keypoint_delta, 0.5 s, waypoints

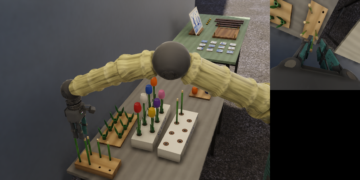R -292 806 944, 0 100 0, -29 0 -96, 25. Base. Camera 1043, -3 53 85, 100 5 0

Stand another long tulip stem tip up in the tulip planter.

R501565500 B500500500
